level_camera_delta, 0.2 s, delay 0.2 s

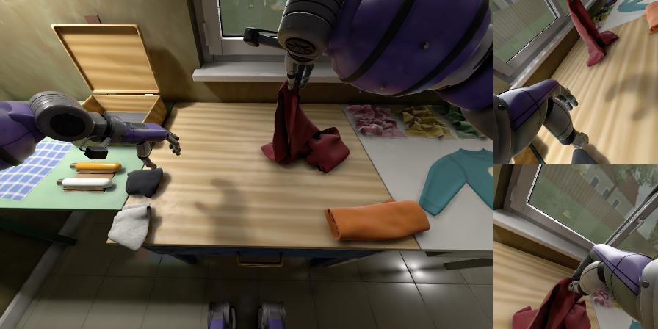R 117 208 423, 8 96 26, 34 -28 90, 0, tips 15 39 125, 19 53 126, 4 49 126, -12 47 122. L -240 372 308, 0 100 0, -67 0 -74, 60, tips 15 -9 124, 21 -85 126, 4 -84 126, -13 -85 122. Base. Head 0 53. Camera 1294, 0 79 61, 100 0 0

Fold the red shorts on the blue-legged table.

R523425495509473497500t502524490i501486494m501492496r500501500 L500500500500500500499t500500500i500500500m500500500r500500500 B500500500
